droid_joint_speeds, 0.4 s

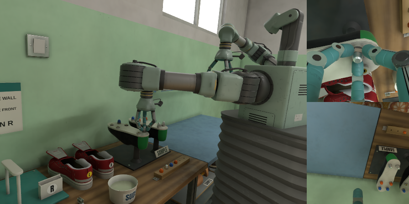R joints 116 21 -75 105 -110 135 131, 379 -59 444, 0 0 -100, 0 100 0, 142, tips 0 -82 147, 71 41 147, -71 41 147. L joints 96 64 -99 110 -121 103 -131, 447 361 183, 0 0 -100, -80 -59 0, 15, tips 0 15 147, 13 -7 147, -14 -8 147. Torso joints 366. Base. Camera -408 834 483, 84 -51 -17, -50 -86 6

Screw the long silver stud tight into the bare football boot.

[0.01, 0.00, 0.00, -0.01, 0.00, 0.00, -0.01, 0.00, 0.000, 0.000, 0.000, 0.000, 0.000, 0.000, 0.000, 0.000, 0.000, -0.13, 0.01, 0.18, 0.01, -0.08, 0.11, 2.07, 0.81, 0.000, 0.008, 0.001, 0.015, -0.009, -0.001, -0.010, -0.006, -0.002, -0.003, 0.000, 0.000, 0.000]
